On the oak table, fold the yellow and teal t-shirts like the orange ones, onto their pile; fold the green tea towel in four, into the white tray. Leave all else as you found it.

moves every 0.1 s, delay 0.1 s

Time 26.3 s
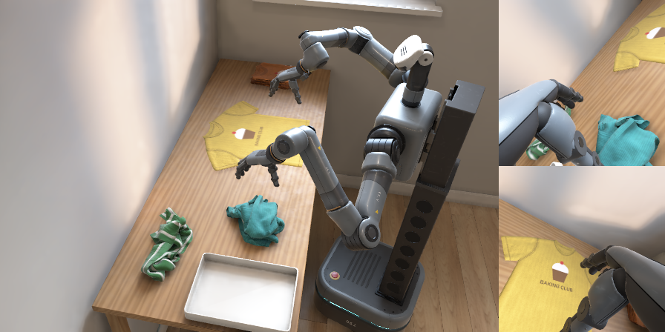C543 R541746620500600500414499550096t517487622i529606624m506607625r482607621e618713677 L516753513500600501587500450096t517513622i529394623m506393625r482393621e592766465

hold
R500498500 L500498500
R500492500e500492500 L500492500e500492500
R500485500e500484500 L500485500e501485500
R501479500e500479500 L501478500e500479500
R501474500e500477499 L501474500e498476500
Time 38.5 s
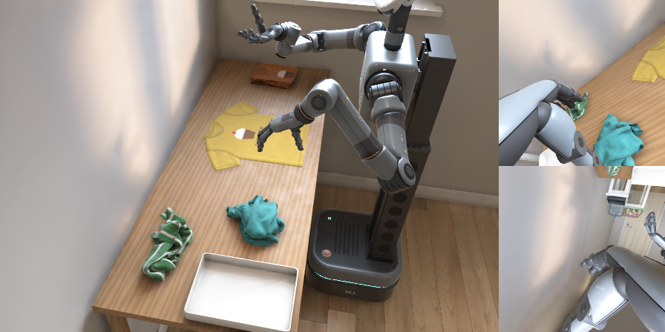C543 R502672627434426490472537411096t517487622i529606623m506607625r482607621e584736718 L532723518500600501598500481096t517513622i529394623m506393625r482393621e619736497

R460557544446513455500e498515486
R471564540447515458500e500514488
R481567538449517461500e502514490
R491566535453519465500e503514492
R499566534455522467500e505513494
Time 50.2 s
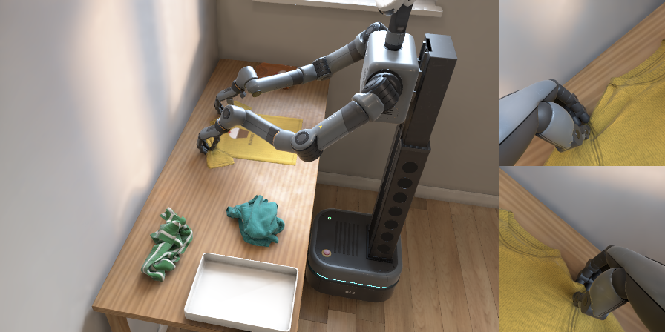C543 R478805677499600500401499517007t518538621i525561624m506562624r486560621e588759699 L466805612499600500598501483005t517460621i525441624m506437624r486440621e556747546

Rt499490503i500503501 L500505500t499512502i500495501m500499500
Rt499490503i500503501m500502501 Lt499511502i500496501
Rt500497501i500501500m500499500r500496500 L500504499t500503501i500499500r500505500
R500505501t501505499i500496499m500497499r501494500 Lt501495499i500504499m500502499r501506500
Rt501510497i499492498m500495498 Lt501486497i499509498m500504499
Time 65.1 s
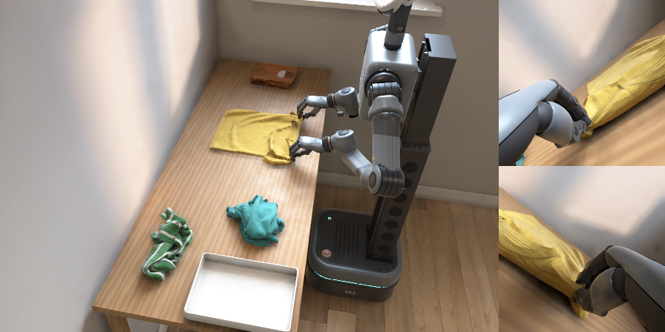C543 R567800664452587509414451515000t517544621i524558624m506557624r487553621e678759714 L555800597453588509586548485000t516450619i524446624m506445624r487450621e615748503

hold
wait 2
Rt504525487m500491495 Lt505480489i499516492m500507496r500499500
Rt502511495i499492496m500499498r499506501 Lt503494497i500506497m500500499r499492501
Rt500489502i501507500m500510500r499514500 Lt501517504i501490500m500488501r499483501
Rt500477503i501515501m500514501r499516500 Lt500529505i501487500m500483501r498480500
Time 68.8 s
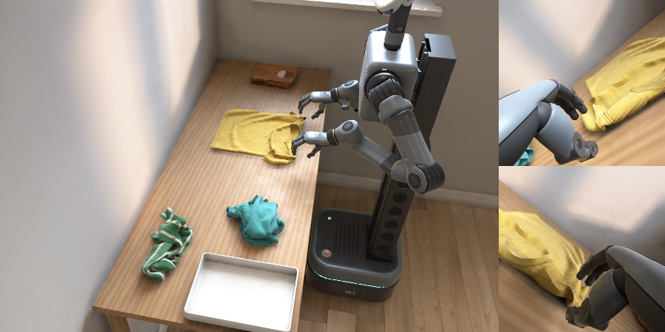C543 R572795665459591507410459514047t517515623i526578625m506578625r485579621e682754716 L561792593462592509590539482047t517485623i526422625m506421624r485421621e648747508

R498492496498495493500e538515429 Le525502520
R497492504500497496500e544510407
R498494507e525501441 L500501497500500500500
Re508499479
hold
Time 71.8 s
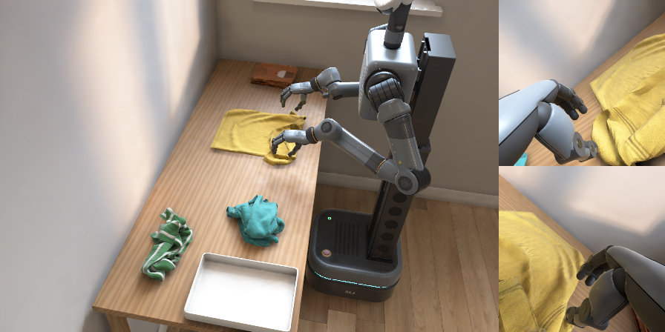C543 R552790671468595504406467509047t517515623i526578625m506579625r485578621e676771693 L540790593464593508591537480047t517485623i526422625m506422624r485421621e645762521

R496495515500493493500 L485495490497508492500
R497495514500494494500 L488495491497507493500
R499495511500495495500 L492496492498505495500
R501495510500496496500e494498510 L495494495499505497500e474476476
R501495510500497497500e496502500 L496494497499505497500e454448461
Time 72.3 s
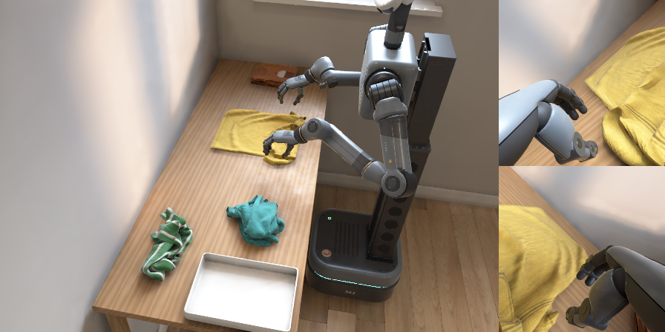C543 R551788678478598501402478498047t517515623i526578625m506578625r485578621e668769705 L534788588476597508591525468047t517485623i526422625m506422624r485422621e630757511

R500496510500497497500e496507490 L494496494498504496500e441423458
R498495510501497497500e494518464 L493496494499504496500e439409471
R500495511501497497500e490524440 L494495489499503496500e449405486
R502495511500498496500e485520442 L494495484498502496500e473430496
R503495511500497496500e483512459 L496495486498502497500e491459500
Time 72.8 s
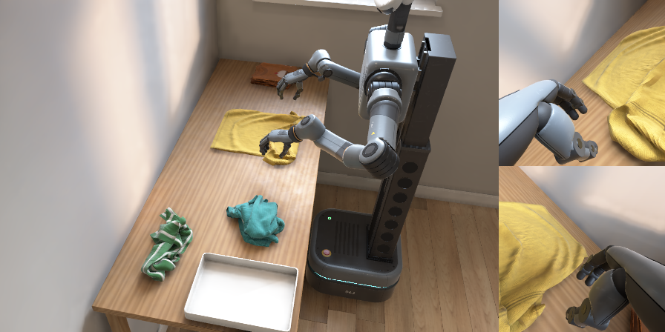C543 R551785685484599500401485493047t517515623i526578625m506578625r485578621e663778686 L531785583484599506590517460047t517485623i526422625m506422624r485422621e601712495

R502495511500497497500e484507481 L497495491499503497500
R501494515500496496500e484505499 L495493489498505495500
R502490525500494494500e480502522 L492490481497507493500
R503489528500494493500e481500530 L492488479497507493500
R502493517 L496492488498504496500
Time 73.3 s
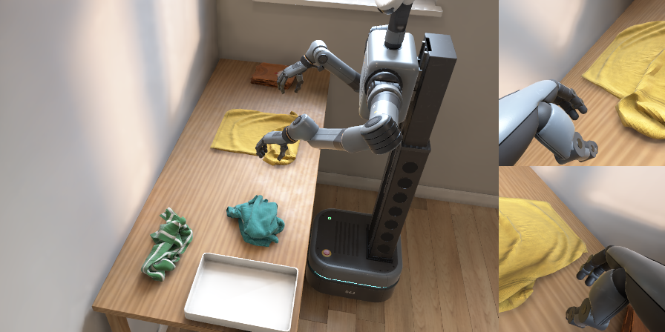C543 R553781695494600499402494484047t517515623i526578625m506578625r485578621e654780688 L529781574494600503587506451047t517485623i526422625m506422624r485422621e600691497

R501497505500499499500
hold
R500499498501500500500
R500500500
hold
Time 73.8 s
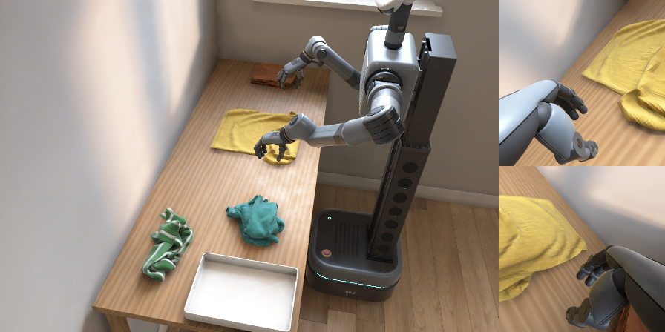C543 R553780696495600499402495483047t517515623i526578625m506578625r485578621e653780689 L529780573495600502587506450047t517485623i526422625m506422624r485422621e600689498

hold
hold
R500500500 L500500501
R500501501
L500499501
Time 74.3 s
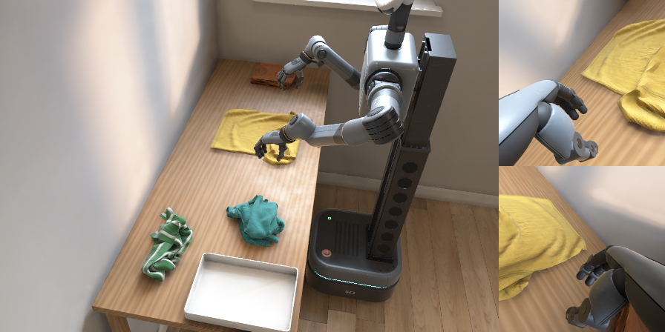C543 R553780696495600499402495483047t517515623i526578625m506578625r485578621e653780689 L529781574495600503587506450047t517485623i526422625m506422624r485422621e600690498

hold
hold
hold
R500496500e499496501 L500496500e500496500
R500488500e499488501 L500489500e500489500
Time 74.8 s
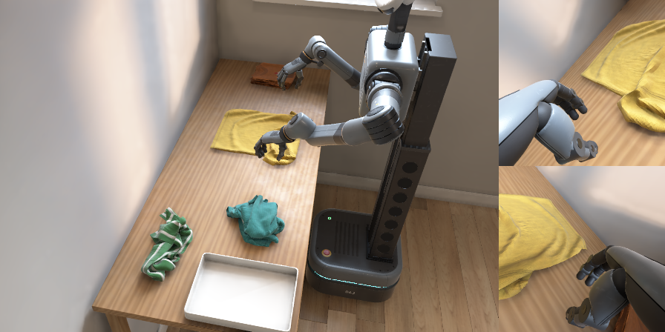C543 R553781697495600499402495483047t517515623i526578625m506578625r485578621e653780689 L529780574495600502587505450047t517485623i526422625m506422624r485422621e600690498

R500481500e499482500 L501481500e500481500
R500477500e498479500 L501477500e500476501
R500477500e499479501 L501478500e500477501
R500481500e501479500 L499481500e499483499
R500490500e502485499 L499490500e499492498
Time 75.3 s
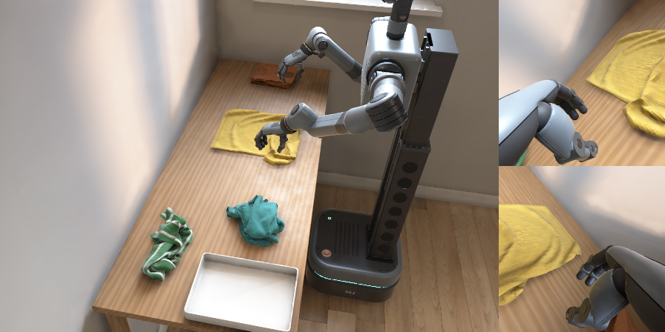C543 R553769697495600499402495483047t517515623i526578625m506578625r485578621e652771690 L529769574495600502587506450047t517485623i526422625m506422624r485422621e600679498

Le500498498
hold
hold
hold
R500501499i500499500m500499500r500499500 L500501502
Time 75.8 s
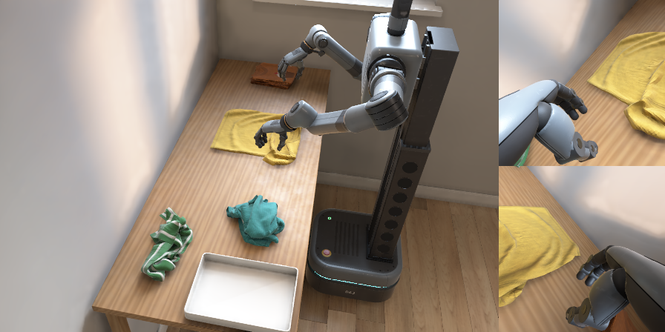C543 R553768697495600499402495483047t517515623i526578625m506578625r485578621e653767689 L529768574495600502587506450047t517485623i526422625m506422624r485422621e600677498

R500509495500502499500t500501500 L500509508500499499500
R499519490500504498500t500502500i500498500m500498500r500498500 L499519514500497498500r500501500
R499523487500505498500t500504500i500497500 L498523517499497498500t500495500i500503500m500501500
R500523485500506498500t500502500i500498500m500498500r500498500e513498493 L498523517499497498500t500499500i500501500e492556501
R501522486500506498500t500503500i500497500e512498494 L500522516499497498500t500496500i500502500m500501500
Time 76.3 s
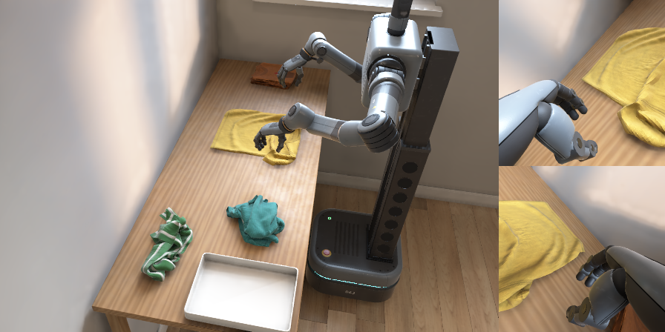C543 R553777691498600500401498490041t517518623i526576625m506576625r485576621e657767686 L528777581498600502589502454043t517482623i526423625m506422624r485422621e596700496

R502521486500505498500t500508499i500495499m500497499e510498492 L502522515499496498500t500501500i500499500
R502522485500505499500t500501500i500498500m500499500e511497495 L502522514499496499500
R502521484500506499500t500498500i500501500e513496501 L502521512499496499500
R504522483500506499500e512497496 L503521512500496500500
R504521483500506500500e512498489 L503520511500496500500
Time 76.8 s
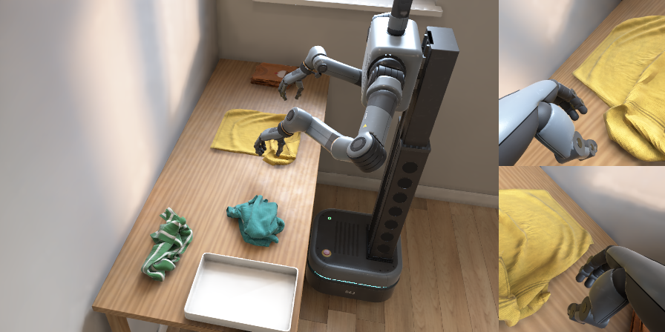C543 R554788684500600500400500500038t517520623i526573625m506575625r485576621e662766684 L529788588501600500591499460044t517483623i526423625m506423624r485422621e594717500

R506520482500507500500e512497492 L503521510500496500500
R506518482500506500500e511496498 L503518509500496500500i500501500
R504512488e507497501 L502512505500497500500
R501504496500501500500e503499501
R500500500
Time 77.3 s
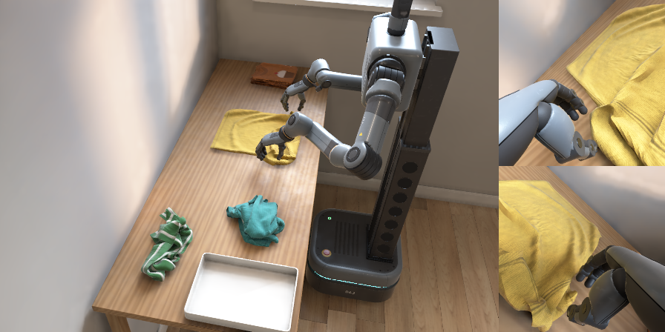C543 R556797676500600500400500509040t517519623i526574625m506575625r485576621e668764681 L530797592501600500594499465044t517483623i526423625m506423624r485422621e594729504

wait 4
L500499500
hold
hold
hold
R500504500 L500504499
R500510500 L500510499
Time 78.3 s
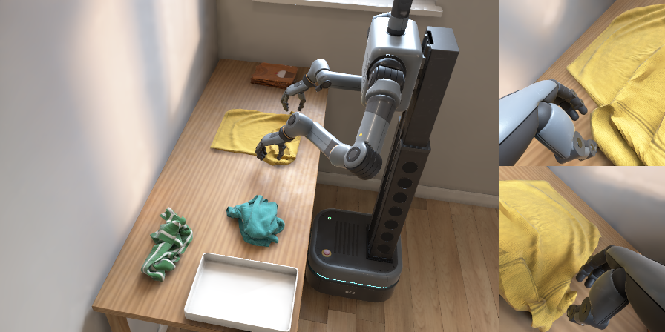C543 R556797676500600500400500509040t517519623i526574625m506575625r485576621e668764682 L530796592501600500594500465044t517483623i526423625m506423624r485422621e594729504

R500514500 L500514500
R500516500 L500516500
R500513500 L500513500
R501507500 L500508500
R501503500 L500504500
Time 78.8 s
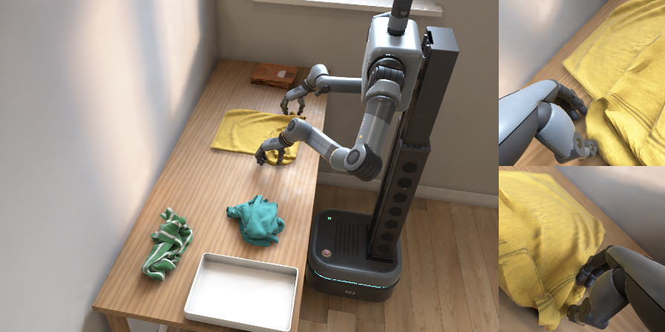C543 R556803676500600500400500509040t517519623i526574625m506575625r485576621e669764681 L530803592501600500594499465044t517483623i526423625m506423624r485422621e595732506

R500503500 L501503500
R500503500 L501503500
R500503500 L501503500
R500503500 L501504500i500499500
R500503500
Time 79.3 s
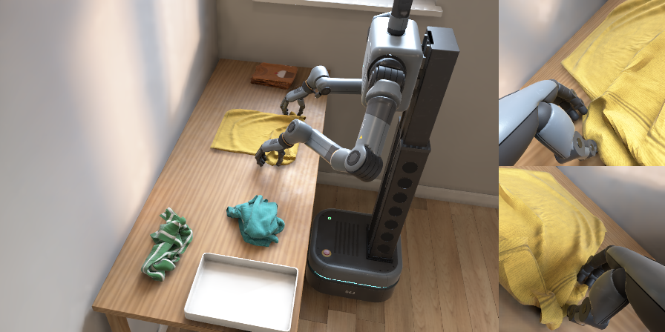C543 R556805676500600500400500509039t517519623i526574625m506575625r485576621e669763681 L530804592500600500594500465044t517483623i526423625m506423624r485422621e595733506

Ri500501500 L500503500
hold
Rt500503500i500499500m500499500r500495500 Lt500497500i500501500m500501500r500505500
R500503500t500510499i500495499m500497499r501493500 Lt501488499i500506500m500503500r501506500
Rt501518497i499491499m500495499 Lt501480496i499510499m500506499
Rt501518496i499489498m500494498 Lt501481496i499512499m500506499r500504500
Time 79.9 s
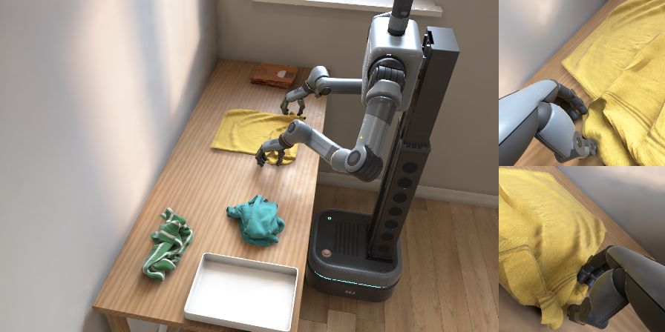C543 R556805676500600500400500509036t517521623i526573624m506574625r485572621e669763681 L530804592500600501594500465039t517480623i526424624m506424624r485426621e595733506

Rt502518495i499489498m500493499r500497500 L501503499t501485496i499511498m500507499r500505500
Rt501508498i499493499r500496500 Lt500496499i500506499r500505500
Rt500502500i500497500m500496500r500495500 Lt500502501i500502500m500504500r500505500
R500502500t499496502i500500501r500495500 Lt499506503i500499501r500504500
R500503500t499494503i500501501m500499501r500496500 Lt499506503m500501501r500504500
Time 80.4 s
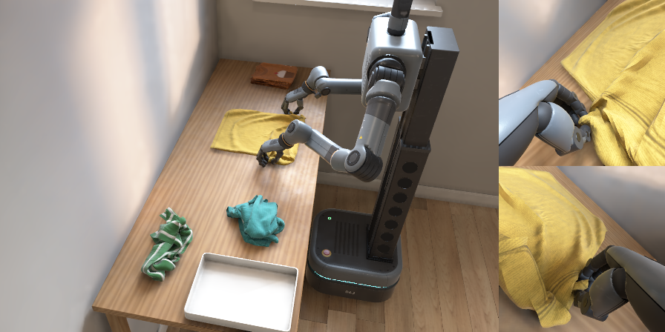C543 R556805676500600500400500509005t518541619i525560622m506565623r486565621e669764681 L530804592500600500594500465011t518462620i525437623m506432623r486433621e595733506

Rt499494503i500502502r500497500 L500503499t499505502i500498501
Rt499494502r500497500 Lt500503501r500503500
Rm500499501r500497500 Lt500502501m500501500
Ri500503501r500499500 Lt500502500i500498501r500501500
R500503500t500495501i500505501m500501500r500503500 Lt500503500i500497501m500499500r500498500
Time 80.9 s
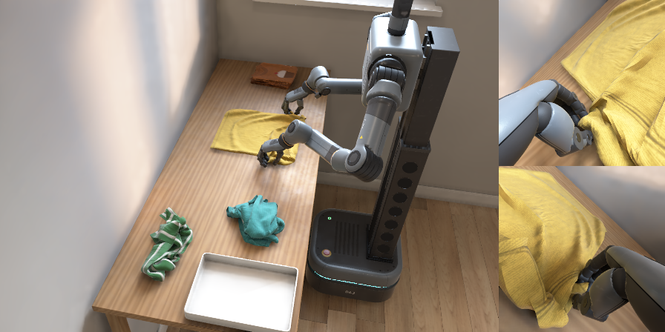C543 R556805676500600500400500509011t517535622i525560623m506564624r486559621e669764681 L530804592500600501594500465017t517469623i525437623m506434624r486438621e595733506

Rt500493501i501506501m500503500r499507500 Lt500505500i500496501r499494500
Ri501506501r499507500 Lt500505501i500495501m500498500r499494500
Rt500493501i501506501 Li500494502
R500503500t500494501i501506501
Rt500500501i500502501r500495500 Lt500498500i500497501r500504500
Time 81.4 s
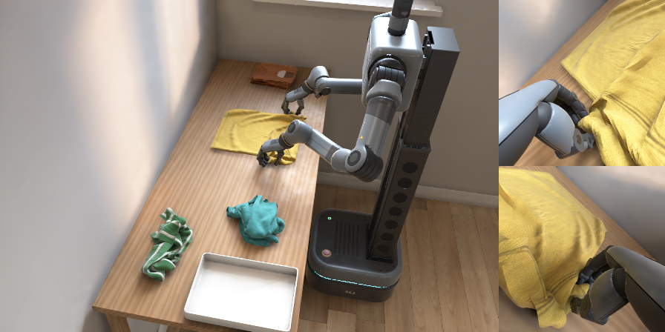C543 R556805676500600500400500509020t517529622i525564624m506567624r486567621e669764681 L530804592500600501594500465023t517474623i525436624m506432624r486432621e595733506

R500503500t500507499i500497499m500498499 Lt501491498i500501500m500502500r500505500
Rt501515497i499492499m500496499 L500503500t501486496i500503499m500504499
Rt502517495i499491498m500495499 Lt501488497i500504499r500503500
Rt502520492i499489496m500493498r500498500 Lt501486495i499507498m500505498
Rt501513495i499492497r500497500 Lt501486495i499508498m500505499
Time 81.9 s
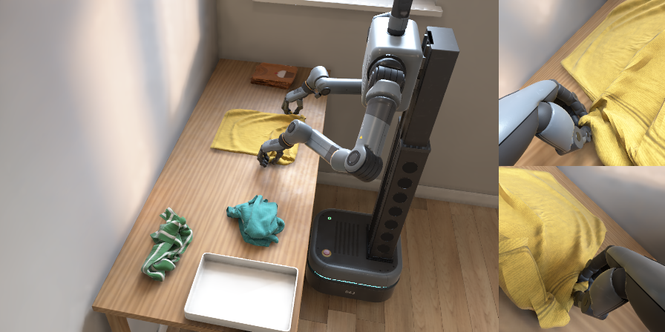C543 R556805676500600500400500509001t518543619i525558623m506561623r486561621e669764681 L530804592500600500594500465005t518459620i525440622m506436623r486438621e595733506

Rt501512496i499492498m500496499 L501503499t502481491i499512496m500507498r500501500
Rt502510496r500498500 Lr500502500
R500503500t502509497m500498500r500497500 Lt503486494m500504499r500503500
Rt501506498i499492498m500498500 Lt503491497i499511497r500503500
Rt501508497i499491497m500498500r500497500 Lt503489496i499512497m500502500
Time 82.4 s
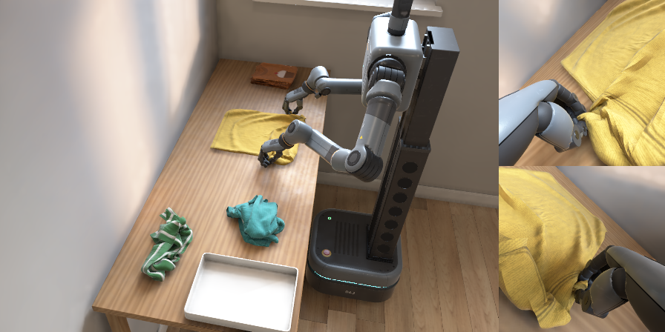C543 R556805676500600500400500509000t517544620i525558623m506558622r486558621e669764681 L530804592500600500594500465000t517453618i525440623m506443621r486440621e595733506

Rm500498500 Lm500502500r500502500
R500503500t502516493i499487495m500496498 Lt504483492i499516494m500504499r500502500
Rm500495498 Lm500504499r500503500
Rt504522489i499483493m500494497r500499500 Lt504481490i499518493m500505498
Rt504522489i499482493 L500503499t504480490
Rt504522488m500496499
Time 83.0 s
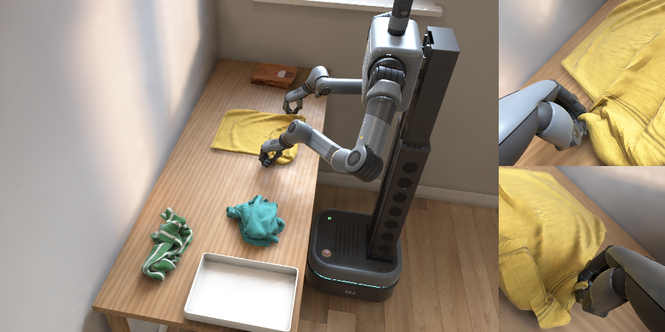C543 R556805676500600500400500509000t517545620i525558624m506554621r487555621e669764681 L530804592500600501594500465000t516453619i525440624m506445622r487444621e596733506

Rt505522488i498481492r500499500 Li498519493r500501500
Rt505522488i498480492r500498500 Lt505480489i498520492m500505498
Rt505523488m500497499 Lr500501500
Lr500501500
Rm500496499 L500503500t505479489m500506498
Ri498479491r500499500
Rt505524487
Rm500496498 Li498520492r500501500
Rr500499500
hold
R500499501 L499499499i498521491m500506497
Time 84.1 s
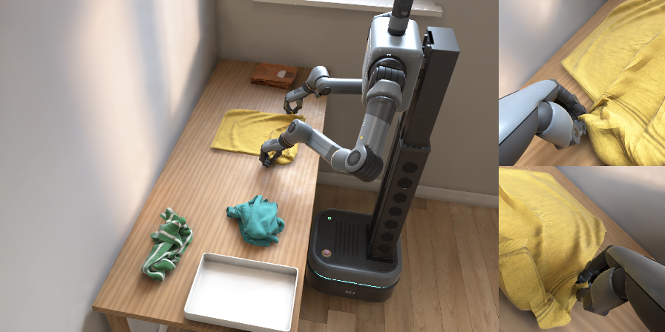C543 R556805676499600500400499509000t515546620i524558625m506551622r487552621e669764681 L530804592500600500594500465000t515452619i525441624m506446623r487447621e595733506

R500492501 L498493499t506478488
R499486501i498478491m500495498 L497486500
R499482501 L498483499
R499482502 L499483498
R498484503t506525487i498478490m500494497r500499500 L499485498
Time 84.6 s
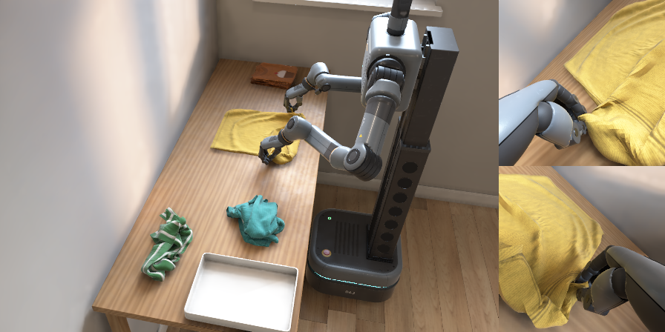C543 R556799676500600500400500509000t515546620i524558625m506552622r487551621e668764682 L529799592501600500594499465000t515452619i525440625m506446623r487447621e595730505

R497486504 L499485498
R496486505i498477490 L499486497
R495486507t506525486 L499486497
R494487508 L499487496
R493487509r500499500 L499487495
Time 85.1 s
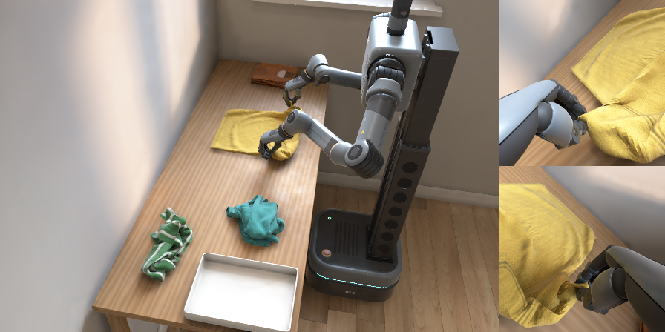C543 R554791679500600500400500509000t515547620i524558625m506552623r487550621e665765683 L529791590501600500594500465000t515452619i525440625m506446623r487447621e594725503

R491487510 L499488494
R490488511 L499488494
R490489512 L498489494
R492492510 L499492495
hold
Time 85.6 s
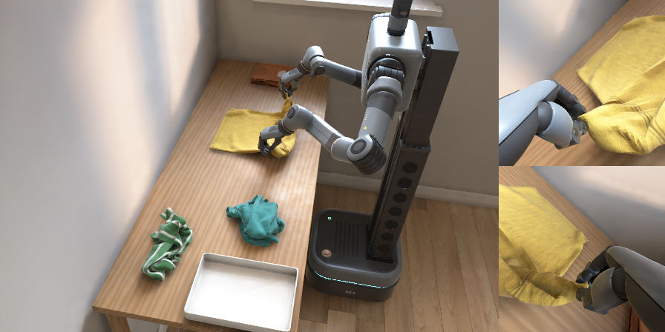C543 R550785684500600500400500509000t515547620i524558625m506552623r487549621e657767687 L528785587501600500594499465000t515452619i525440625m506446623r487447621e594719500

hold
hold
hold
L500499500
hold
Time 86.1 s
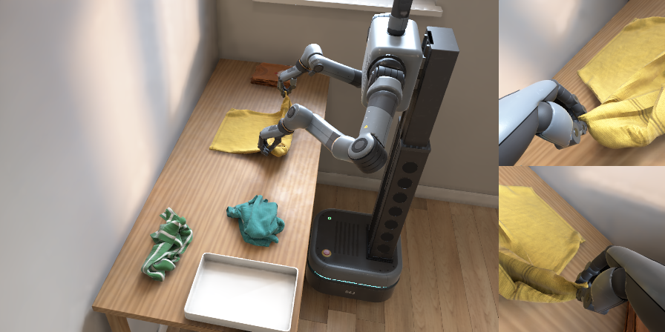C543 R549784686500600500400500509000t515547620i524558625m506552623r487549621e656767687 L528784586501600500594499465000t515452619i525440625m506446623r487447621e594717500

hold
hold
hold
hold
hold
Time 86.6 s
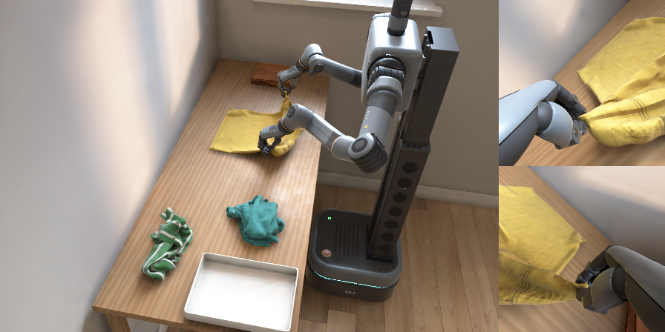C543 R549784686500600500400500509000t515547620i524558625m506552623r487549621e656767687 L528783586501600500594499465000t515452619i525440625m506446623r487447621e594717500

hold
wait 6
R500500501 L500501499
R502504504 L501504496500498500500
R504508507500501500500 L501508492500496500500
R505510508500502500500 L501510491500496501500e505500498
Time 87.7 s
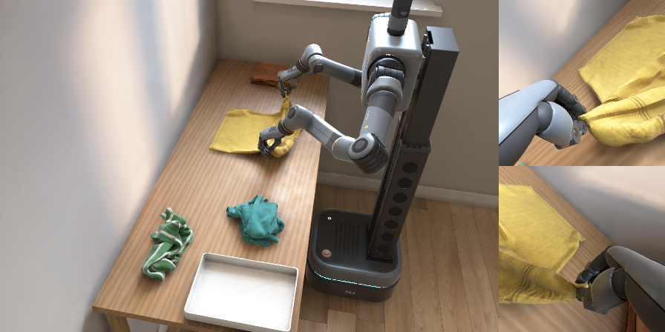C543 R549785687500600500400500509000t515547620i524558625m506552623r487549621e656767687 L528785585501600500594499467000t515452619i525440625m506446623r487447621e595717499

R505511508500502501500 L501511492500496501500
R504511507500502501500 L502512493500496500500
R503511505500502500500 L502511495500496500500
R503512504500502500500 L501511496500496500500
R503513503500502500500 L501513497500496500500
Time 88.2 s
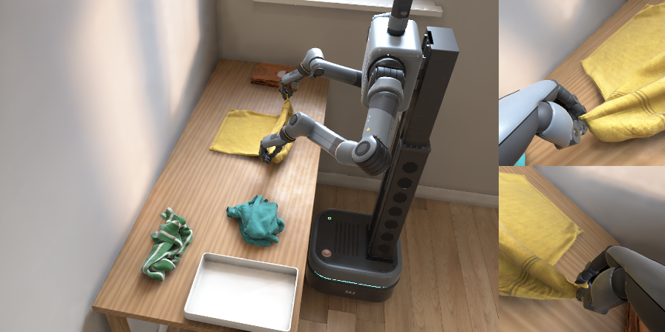C543 R551792691500600500401500513000t515547620i524558625m506552623r487549621e662766686 L529791581500600500597500475000t515452619i525440625m506446623r487447621e598720499

R503513503500502500500 L502513498500496500500
R502513502500502500500 L502513498500496500500
R502514502500502500500 L502514498500497500500
R502513501500502500500 L501513499500497500500
R501508500 L500508500
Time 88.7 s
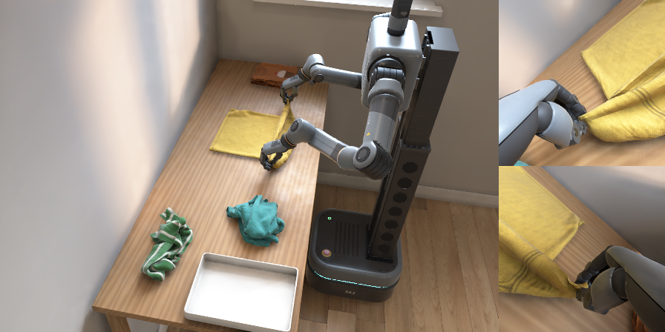C543 R552799692500600500401500517000t515547620i524558625m506552623r487549621e664765684 L530799580500600500598500482000t515452619i525440625m506446623r487447621e600726501

hold
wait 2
Rt505521489i498480491m500496498r500502500 Lt505483491i499518493m500504498r500498500
Rt503501499i500495497m500507501r499508500 Lt503501500i500505498m500494501r499490501
Rt501478503i501511499m500515501r498519501 Lt501523505i501489500m500485502r498483500
Rt501473503i502517499m500520502r498521500 Lt500531505i502484500m500480502r498480500
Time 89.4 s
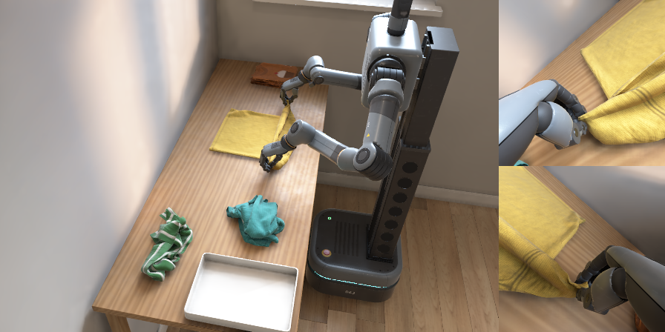C543 R552800692500600500401500517000t515546620i525559625m506555623r487554621e665765684 L530799580500600500598500482000t516453619i525440625m506443623r486441622e600727501

Rt501469503i502519500m500517502 Lt501530503i502483500
Rt501485501i501510500m500511501r499509499 Lt501515500i501491500
Rt500495500r499505500 Lt501504500i500498500
Ri500499500
Rt500501500r500502500
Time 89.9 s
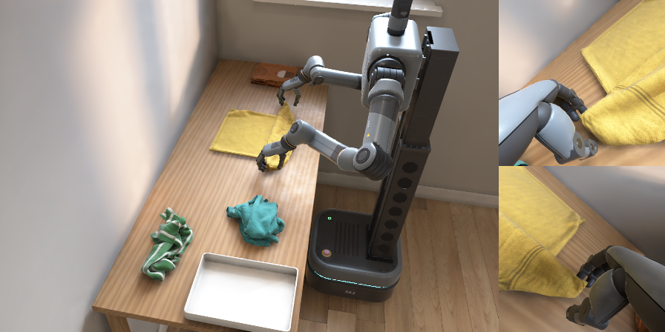C543 R552800692500600500401500517043t517517624i526577624m506576625r485575621e664765684 L530799580500600500598500482043t517483624i526424625m506424625r485424621e600727501

hold
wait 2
R501489506t500499500i500501500m500501500r500502500 L500489495t500501500i500498500m500498500r500498500
R501478511t500498500i500502500m500503500r500503500 L499479490
R501475512r500502500 L498476488499501500500t500502499i500498500m500497499r500498500
R500477511500498500500t500498500 L497478488499503500500
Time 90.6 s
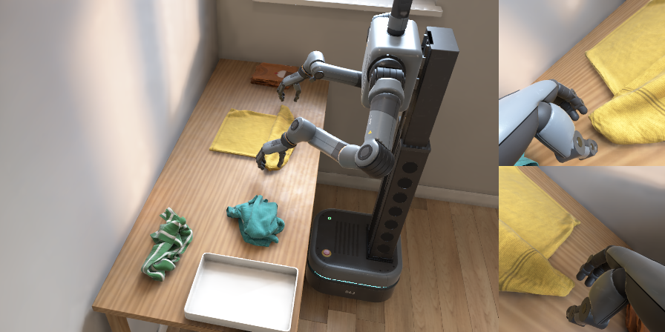C543 R553794695500600500401500517044t517516624i526577624m506578625r485578621e664765686 L529794577500600500598500482044t517483624i526423625m506423625r485423621e601722499

R498479511500495499500i500501500 L495480488500506500500t500501500i500499500m500499500r500499500
R495481510500493499500 L493481487500509500500e497458492
R492482510500492500500 L490481487500511500500e496458495
R489482510500491500500 L486482487500511500500e496463498
R486483511500491500500 L483483486500511500500
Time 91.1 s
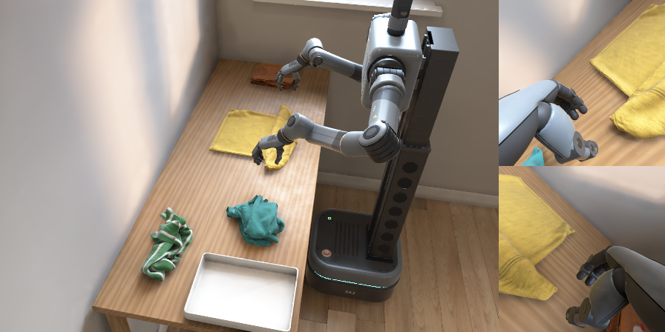C543 R550783700500600500400500506047t517515624i526578624m506579625r485578621e659765693 L526783571500600500595500468047t517485624i526422625m506421625r485422621e600703495

R483485511500491500500 L481484486500511500500
R481486510500491500500 L478486486500510499500
R478486509500492500500 L475487485500510499500
R476488509500492500500 L473487484500511500500
R476490508500492500500 L475489485500510500500
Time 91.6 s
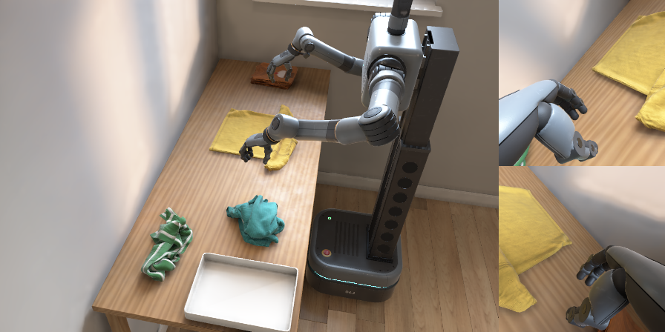C543 R540775705501600500401501489047t517515624i526578624m506579625r485578621e646763703 L514775563500600500586500449047t517485624i526422625m506421625r485422621e597689496

R485494505500495501500 L484494491500506500500
R495498502
hold
hold
hold
